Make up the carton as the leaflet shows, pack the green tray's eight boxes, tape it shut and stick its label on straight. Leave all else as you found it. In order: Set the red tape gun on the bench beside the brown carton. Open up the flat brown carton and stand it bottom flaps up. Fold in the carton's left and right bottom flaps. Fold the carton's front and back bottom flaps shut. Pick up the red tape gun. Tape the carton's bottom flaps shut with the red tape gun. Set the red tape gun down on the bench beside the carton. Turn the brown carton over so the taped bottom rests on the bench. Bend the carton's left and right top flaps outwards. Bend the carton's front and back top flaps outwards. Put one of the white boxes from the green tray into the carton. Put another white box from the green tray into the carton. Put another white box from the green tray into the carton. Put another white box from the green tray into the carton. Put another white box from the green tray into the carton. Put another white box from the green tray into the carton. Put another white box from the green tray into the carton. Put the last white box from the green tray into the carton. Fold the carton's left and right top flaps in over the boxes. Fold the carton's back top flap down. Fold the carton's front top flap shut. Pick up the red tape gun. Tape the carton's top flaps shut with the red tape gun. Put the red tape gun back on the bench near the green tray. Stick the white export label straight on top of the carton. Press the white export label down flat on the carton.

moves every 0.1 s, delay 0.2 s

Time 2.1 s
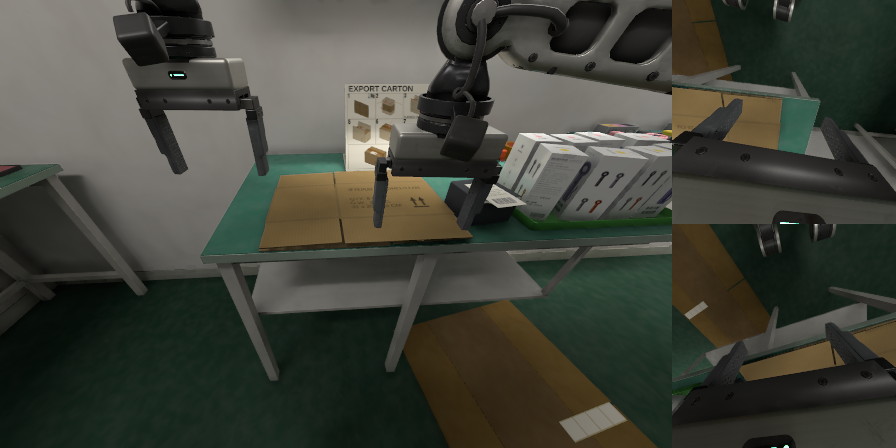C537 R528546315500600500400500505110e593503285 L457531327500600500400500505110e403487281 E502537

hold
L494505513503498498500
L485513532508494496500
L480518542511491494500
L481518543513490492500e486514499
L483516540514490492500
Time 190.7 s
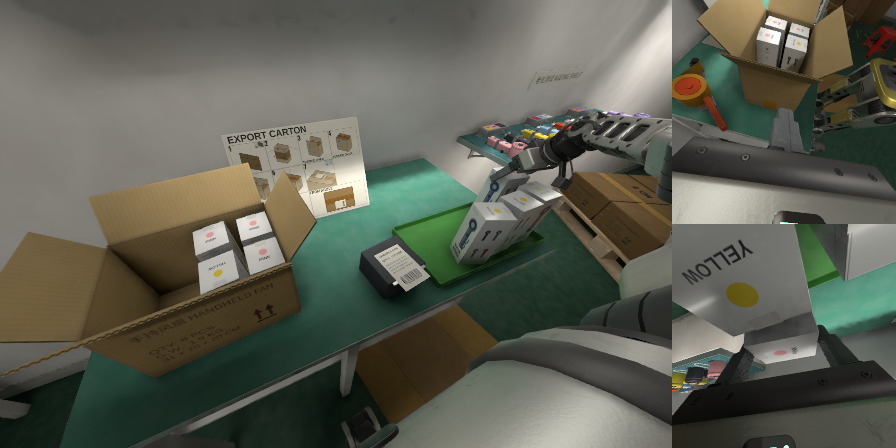C544 R628591397489584553402500480081e604528304 L369561277572558538547500412000e372534198 E474544

hold
R500500500500500500497
hold
R500500500500500500497
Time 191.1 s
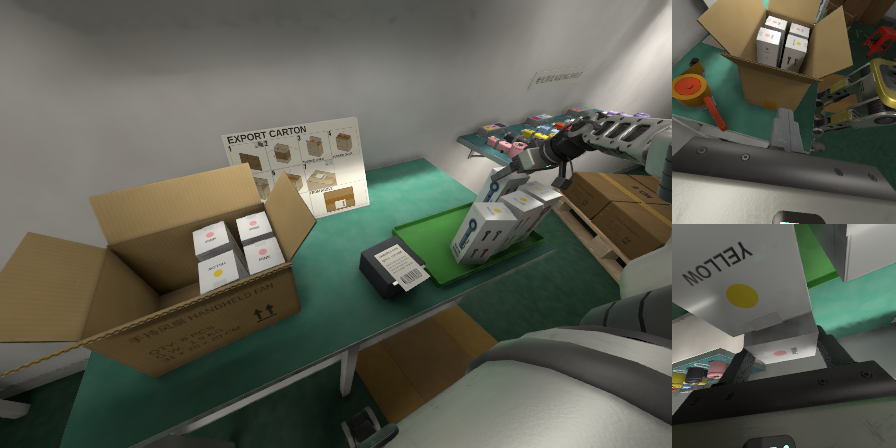C544 R627591397489584553402500480075e604528304 L369561277572558538547500412000e372534198 E474544

hold
hold
hold
R500477500
R500454500
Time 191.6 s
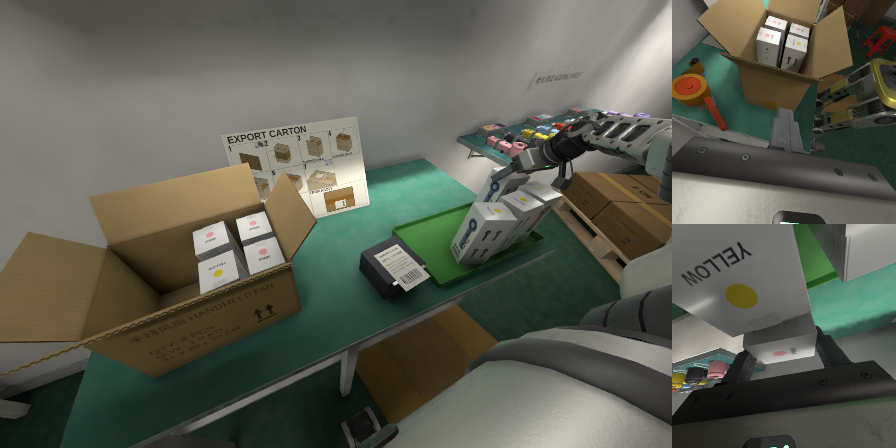C544 R627591397489584553402500480073e604528304 L369561277572558538547500412000e372534198 E474544

R499444500
R499444499
R499445500
R499446500
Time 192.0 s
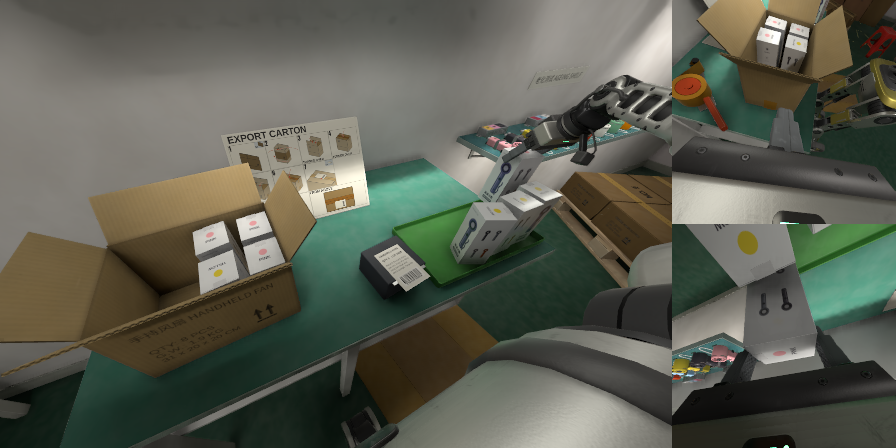C544 R627572397490584553402500480073e606525301 L369561277572558538547500412000e372534198 E474544

R499445500
R496447500501499500500
R479454497499492501500
R462462492497485502500
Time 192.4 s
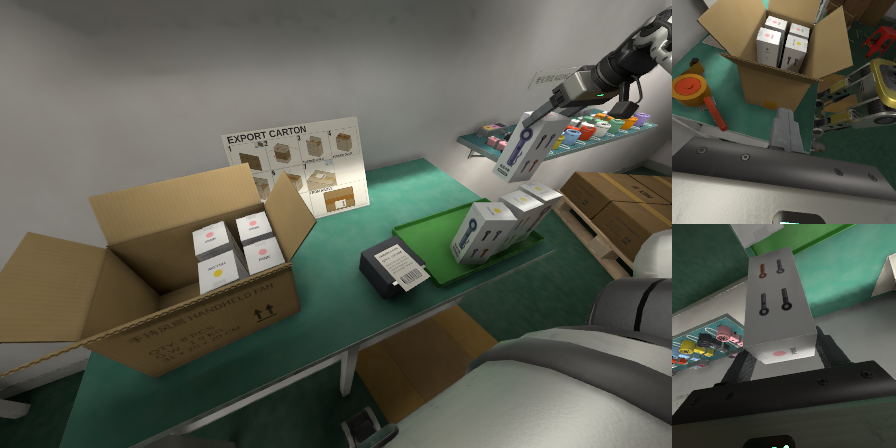C544 R627548396489584553402500480073e604518303 L369561277572558538547500412000e372534198 E474544

R453468489496483502500
R450473487497483502500
R448477486497483502500
R447480485497483502500
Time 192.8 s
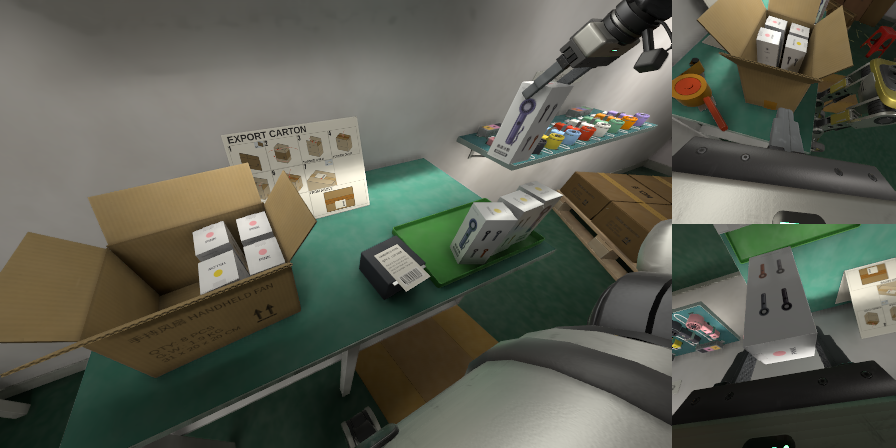C544 R611532393477586545408496460073e600511305 L369561277572558538547500412000e372534198 E474544

R446483484498483502500
R446485482498484502500
R446487481498484502500e499496499
R446489481498484502500e497494501
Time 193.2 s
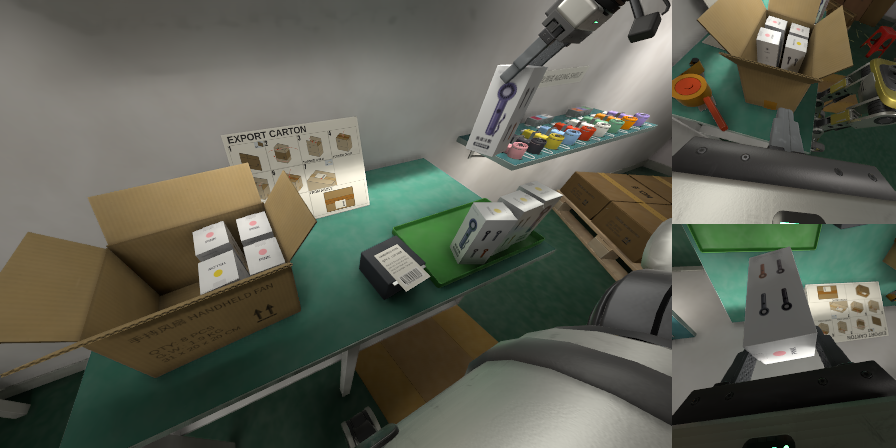C544 R588524386465587535421492439073e601509303 L369561277572558538547500412000e372534198 E474544

R446491480498485501500e497496500
R446492480499486501500e496496502
R446493480499486502500e494495504
R446494480499486502500e492494506
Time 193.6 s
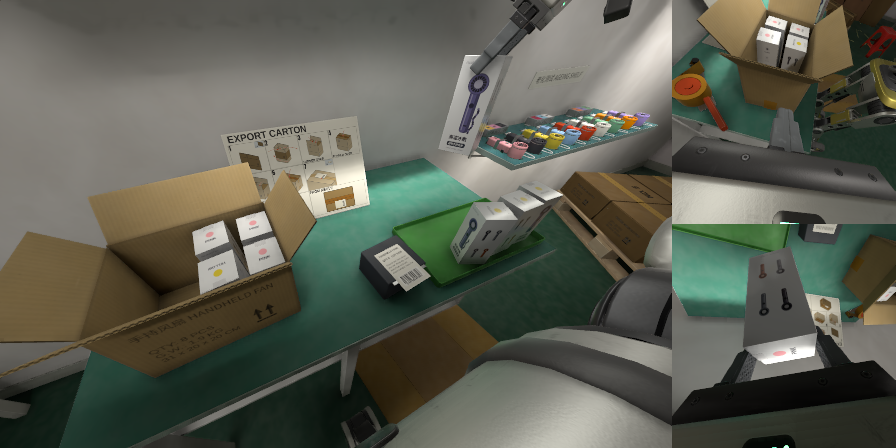C544 R564519378457587523437490423073e600507303 L369561277572558538547500412000e372534198 E474544

R446495479499486501500e491493506
R450496480500487501500e490492506
R470498488500492501500
R490499496
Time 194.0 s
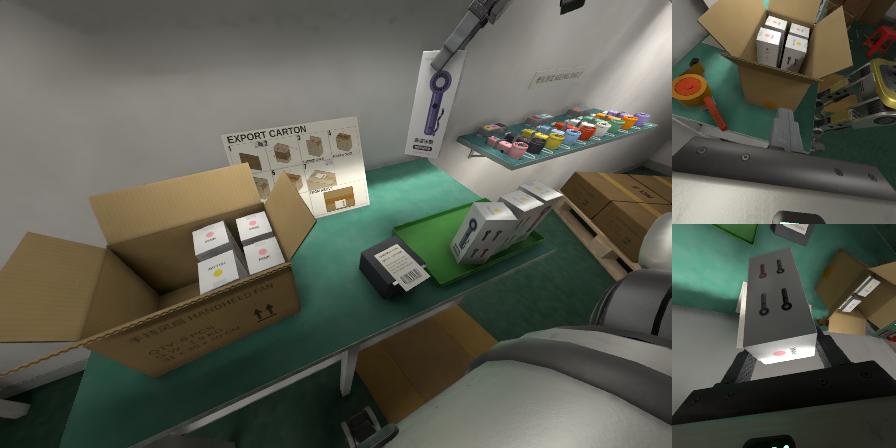C544 R541517369452587513455488412073e597505306 L369561277572558538547500412000e372534198 E474544

hold
hold
R477498491500495501500
R455497482500489501500
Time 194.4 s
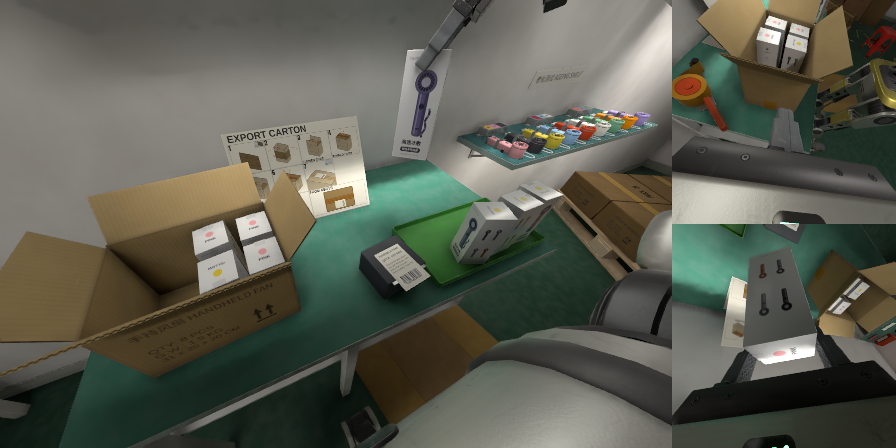C544 R536516367451586511459488410073e595503307 L369561277572558538547500412000e372534198 E474544

R447497478500487501500
R448498478500488501500
R449498478501489501500e479487509
R449498478501488501500e476486509
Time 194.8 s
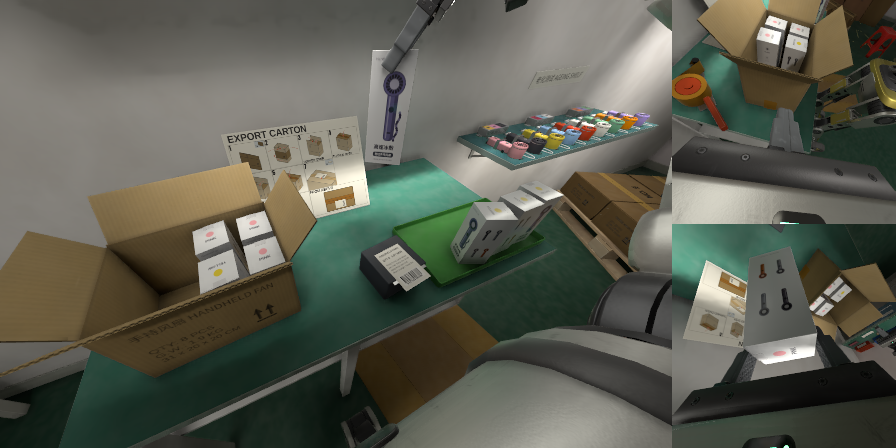C544 R517516360448586503473487404073e591501310 L369561277572558538547500412000e372534198 E474544

R449498478501488501500
R449499479501489501500
R450500479501489501500
R450500479501489501500
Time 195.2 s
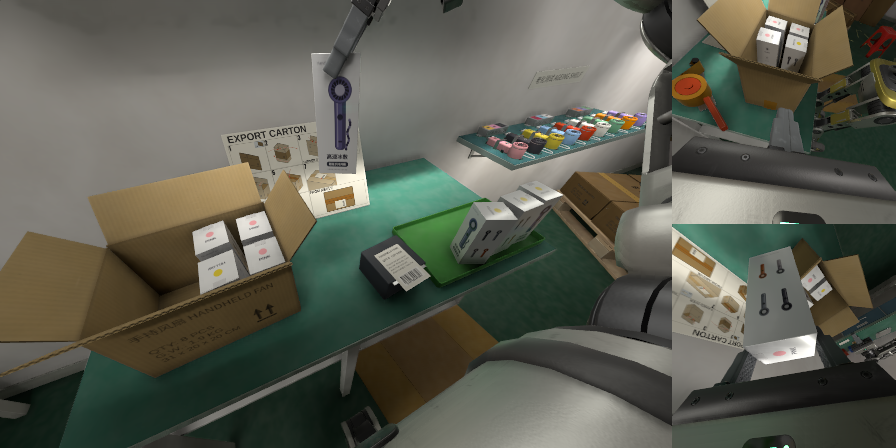C544 R494515351448585495491489401073e580495314 L369561277572558538547500412000e372534198 E474544

R450501479502489501500
R450501478502489501500
R450502479502490501500
R450504479502490502500
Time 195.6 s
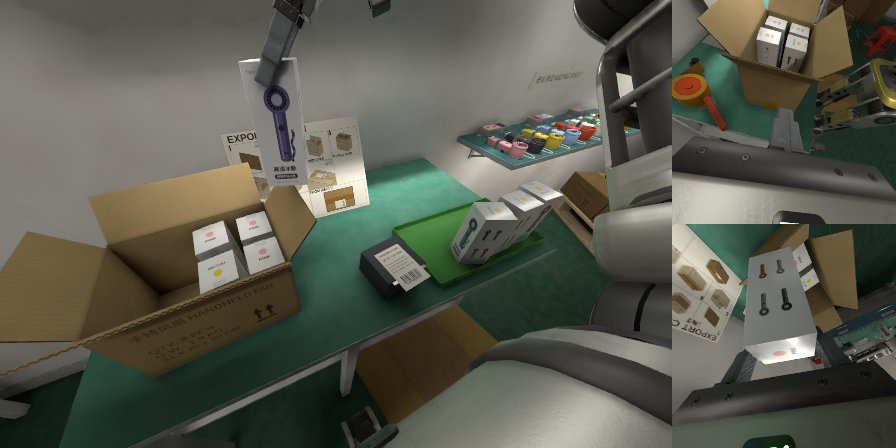C544 R471516341448585488508491401073e565492319 L369561277572558538547500412000e372534198 E474544

R450506480502490502500
R450507480502490501500e455498498
R450510480502491501500e454500495
R451513481502491501500
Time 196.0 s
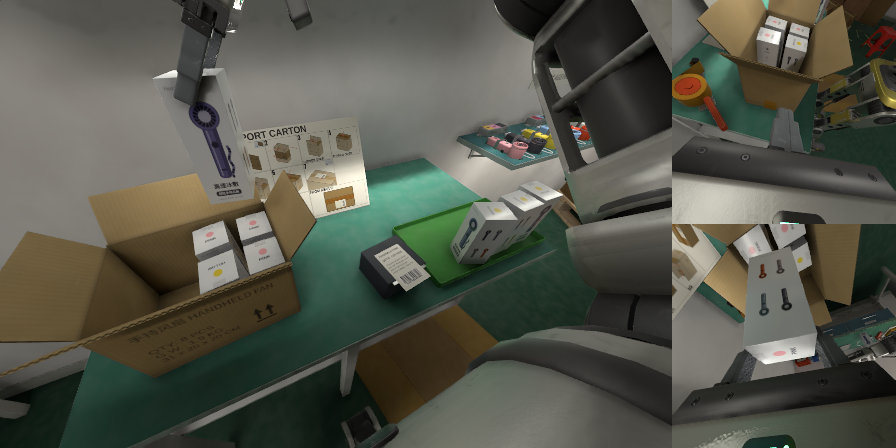C544 R449518332449584482524494403073e546491321 L369561277572558538547500412000e372534198 E474544

R453518483502491501500
R456522484502492501500
R462526487502494501500
R469527491502495501500
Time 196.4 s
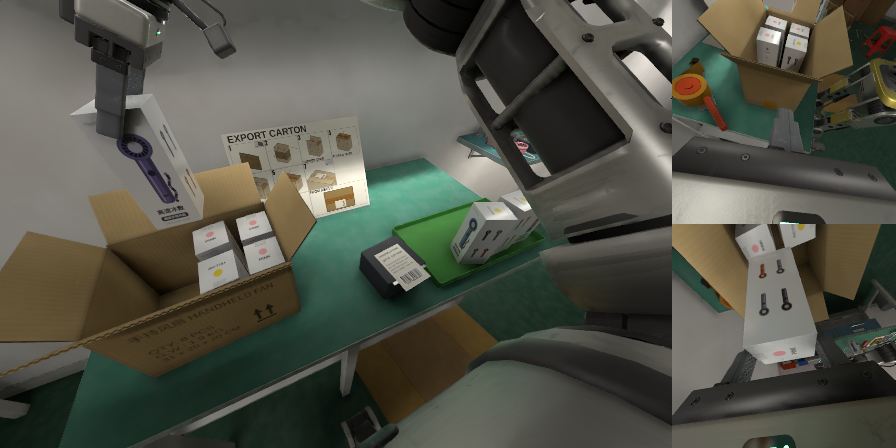C544 R427526324451584478538498407073e525493318 L369561277572558538547500412000e372534198 E474544

R481520495501497501500
R491510497
R497503499
hold
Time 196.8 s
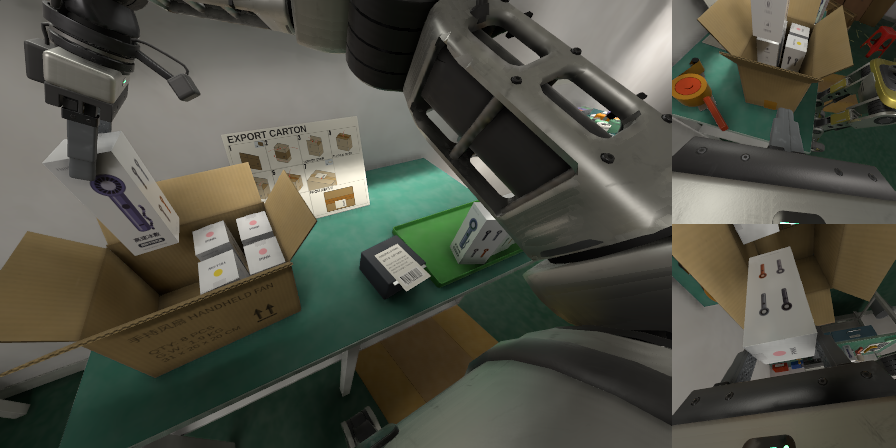C544 R415536321451584476544500410073e511499315 L369561277572558538547500412000e372534198 E474544

hold
R500499500
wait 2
R499518500500499500500
R498537499
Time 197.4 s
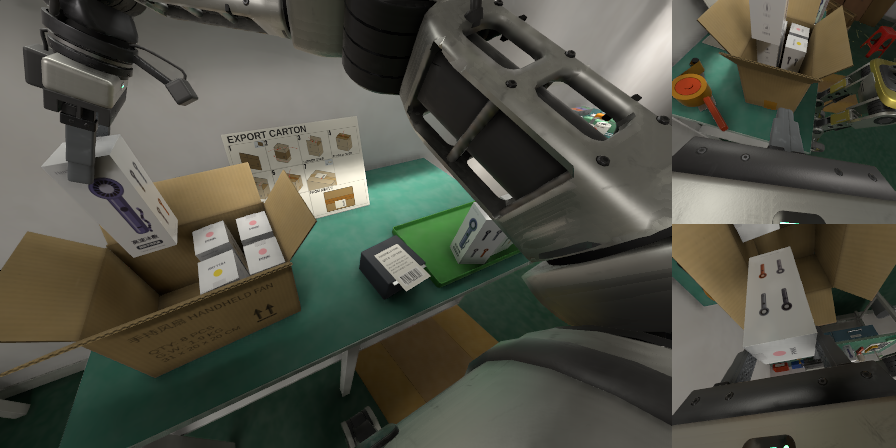C544 R414536320451584476543500410073e510500315 L369561277572558538547500412000e372534198 E474544

R498544499
R500541500
R502541501
R504542502
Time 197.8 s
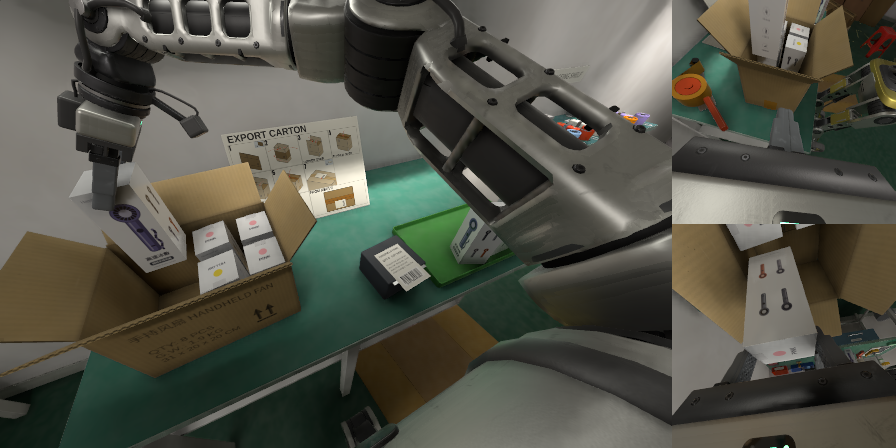C544 R414550320451584476544500410073e511506318 L369561277572558538547500412000e372534198 E474544

R506543503
R508543504
R507541503
R504537501
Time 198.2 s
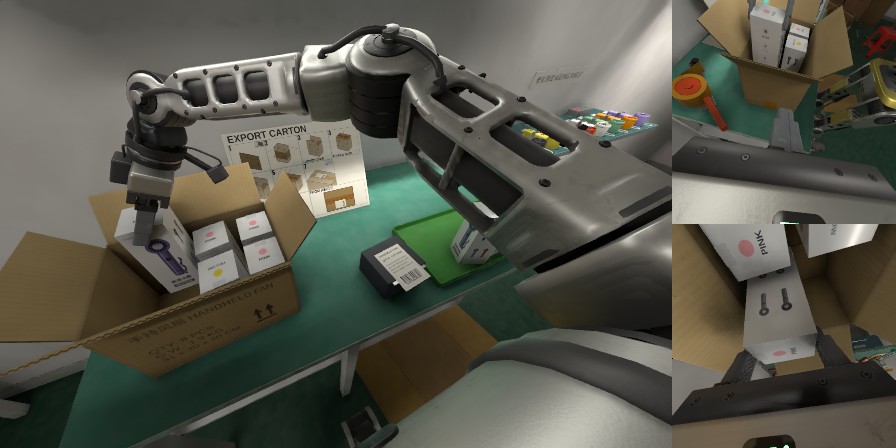C544 R415569321451584476544500410073e512514321 L369561277572558538547500412000e372534198 E474544

R502531500500500500500
R501524501
R500515501
R499506500500500500507
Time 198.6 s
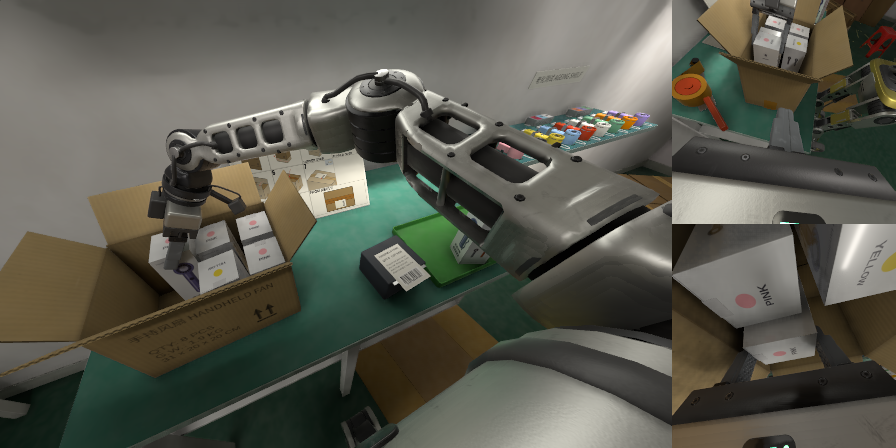C544 R417585322451584476544500410073e513523323 L369561277572558538547500412000e372534198 E474544

hold
hold
hold
hold
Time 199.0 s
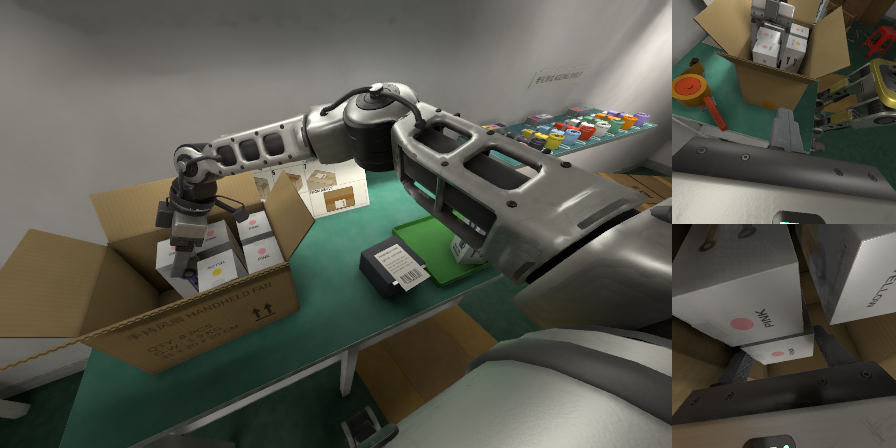C544 R417590322451584476544500410080e512525323 L369561277572558538547500412000e372534198 E474544

hold
R500477500
R503455500500499499510
R517452502504495498500
R533461505508492496500
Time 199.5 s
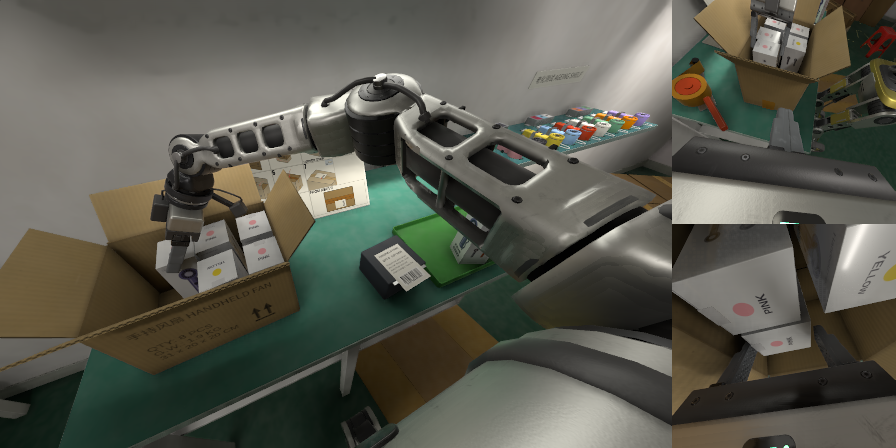C544 R417583322451584476544500410086e513523323 L369561277572558538547500412000e372534198 E474544

R541467507510490495500
R543470507510489494500
R544473507510489494500
R547476507510488493500
